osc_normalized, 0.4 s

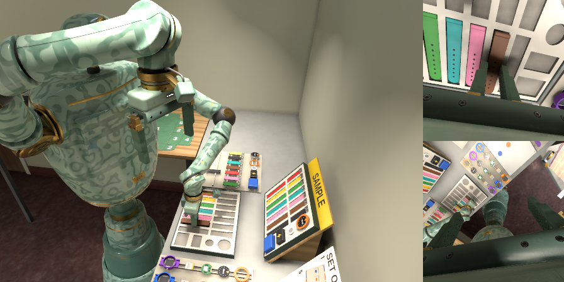R 463 -158 583, 3 0 -100, -10 -99 0, 110. L 329 80 43, 0 0 -100, 40 -92 0, 21. Base. Camera 790 -491 885, -46 70 -55, 83 55 -1

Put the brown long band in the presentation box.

[0.000, 0.000, 0.000, 0.000, 0.000, 0.000, -1.00, 0.001, 0.001, -0.016, 0.000, 0.000, 0.000, 0.80, 0.000, 0.000, 0.000]
